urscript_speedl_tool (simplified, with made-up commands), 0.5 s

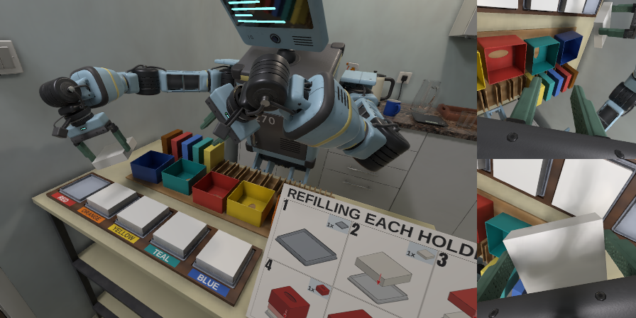R -392 358 638, 36 92 12, -92 37 -7, 107. L -53 213 502, -52 68 52, -62 -72 32, 38. Base. Camera 1339, 3 49 87, 100 -5 0

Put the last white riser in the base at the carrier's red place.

right: speedl(in_tool([-0.040, 0.121, 0.006, -0.28, -0.08, -0.69]), a=5)
right: rq_move(15)
left: speedl(in_tool([0.000, 0.000, 0.000, 0.00, 0.00, 0.00]), a=5)
left: rq_move(167)
set_base([0.000, 0.000, 0.000])
